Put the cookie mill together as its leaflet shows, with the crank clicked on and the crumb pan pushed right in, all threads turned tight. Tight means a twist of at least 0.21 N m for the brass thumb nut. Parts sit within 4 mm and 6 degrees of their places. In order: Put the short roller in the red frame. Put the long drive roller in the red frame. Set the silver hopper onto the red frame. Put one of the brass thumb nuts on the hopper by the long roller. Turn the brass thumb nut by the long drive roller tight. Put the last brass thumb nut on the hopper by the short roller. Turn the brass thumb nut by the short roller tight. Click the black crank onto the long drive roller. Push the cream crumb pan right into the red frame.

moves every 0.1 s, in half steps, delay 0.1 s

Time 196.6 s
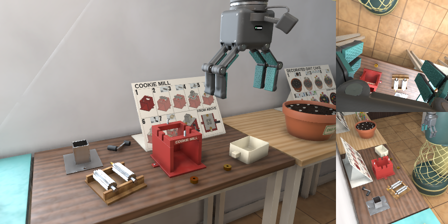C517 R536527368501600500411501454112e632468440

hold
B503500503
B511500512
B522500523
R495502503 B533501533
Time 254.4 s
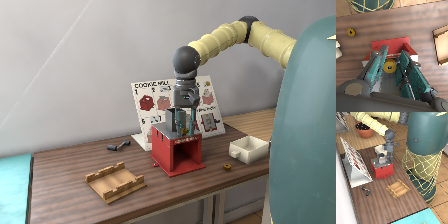C517 R515577446501600501400501506027e589495537

R487500499499604502500e498482493
R487500502500602503500e500484494
R490500502500580503500
R493500502499558502510
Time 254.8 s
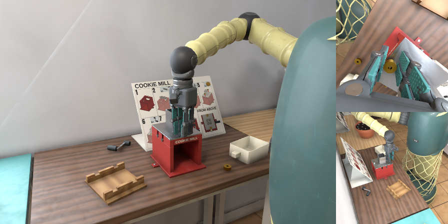C517 R512577447501600501436500577027e588490536

R496500499499532502505
hold
hold
R500500500500496500500
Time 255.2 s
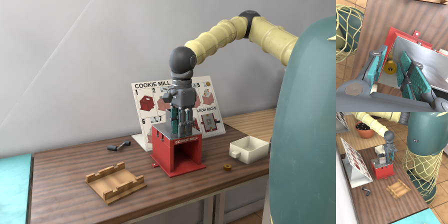C517 R512577447500600500448500585032e588490535

R501500498500474500500
R504500495502444501500
R509498492502420501500e500516506
R511498491500404500500e499522507
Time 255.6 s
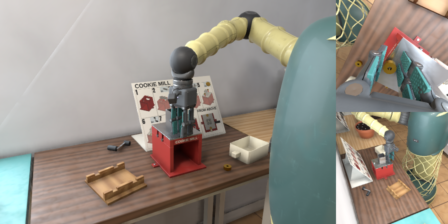C517 R512577446500600501425499566032e588490536

R511500494501398498500e501520508
R511502496501398498500e503520508
R511502499500398500500
R511500502500400500500
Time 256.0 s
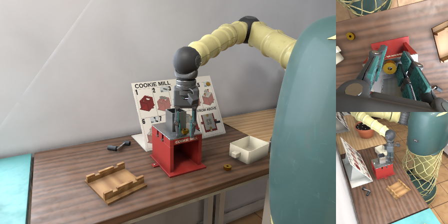C517 R515577445500600501400500494032e589495537

R512500505500400500500
R510500504501400498500e511520509
R509500505501402498500e509524511
R508500509500402500500e515518508
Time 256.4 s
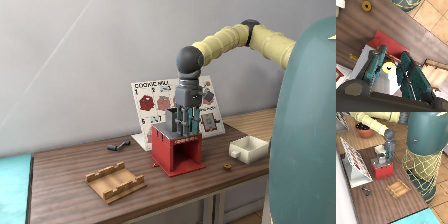C517 R517577446500600501433500426032e591499539

R505500512500402500500e515518508
R504498511502402501500e512518505
R499500510502404501500e509518505
R498502509501420498500
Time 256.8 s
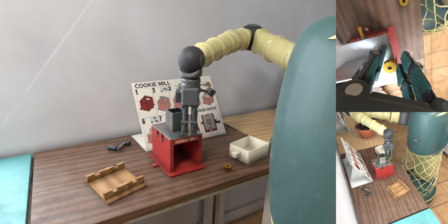C517 R519577449500600500502500400032e595503541

R499500507501444498490
R500498503500470500500
hold
hold
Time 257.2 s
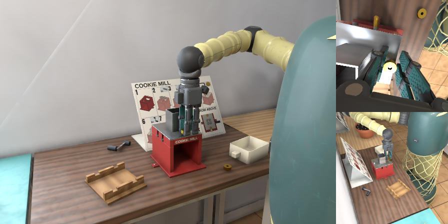C517 R518577451500600500537500407026e596505542

R500498497500504500500
R500500494500526500495
R501500490500556500500
R501500487500580500500e491488495
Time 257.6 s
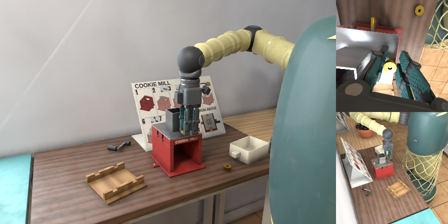C517 R518577450500600500516500401026e595504541

R499500486500594500500e488490495
R496500486500598500500e486488495
R493500486499600502500
R492500488499600502500
